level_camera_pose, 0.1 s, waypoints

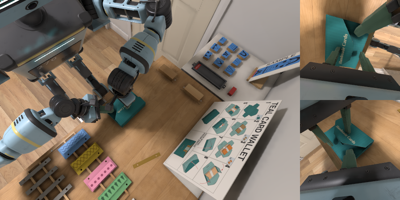R -131 683 251, 70 69 19, 28 -1 -96, 0. L -78 672 292, -6 100 6, -74 -8 67, 60. Base. Camera 1510, 7 91 41, 100 -8 0
R467671313570569519528499404000 L481668323494600506426492567060 B500500500

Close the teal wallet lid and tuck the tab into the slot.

R467673313568571519528499404000 L481668323493600506426491567060
